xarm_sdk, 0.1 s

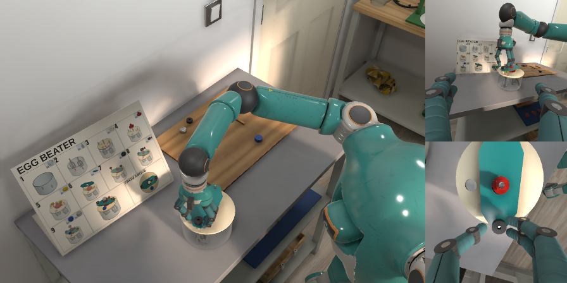R 523 -89 144, 0 0 -100, -91 41 0, 31, tips 0 -24 146, 12 24 147, -12 24 147. L 453 196 198, 36 -93 -7, -93 -37 0, 126, tips 0 75 145, 12 -74 147, -12 -74 147. Base. Camera 574 609 1170, -9 -69 -72, -99 14 0
right.set_servo_cartesian([523.0, -89.1, 144.4, 179.7, -0.1, -114.1])
right.set_gripper_position(207)
right.move_thumb(0.0, -23.7, 145.6)
right.move_index(11.5, 23.7, 146.7)
right.move_middle(-11.5, 24.4, 146.7)
left.set_servo_cartesian([453.4, 196.0, 197.6, -178.0, -86.0, -70.6])
left.set_gripper_position(850)
left.move_thumb(0.0, 75.1, 145.4)
left.move_index(11.5, -74.1, 146.5)
left.move_middle(-11.5, -74.1, 146.5)
base.move(0.0, 0.0, 0.0)

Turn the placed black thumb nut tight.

right.set_servo_cartesian([523.4, -87.0, 145.1, 180.2, -0.1, -84.6])
right.set_gripper_position(204)
right.move_thumb(0.0, -23.4, 145.8)
right.move_index(11.5, 23.8, 146.6)
right.move_middle(-11.5, 23.5, 147.1)
left.set_servo_cartesian([453.5, 196.1, 197.2, -178.4, -86.0, -70.2])
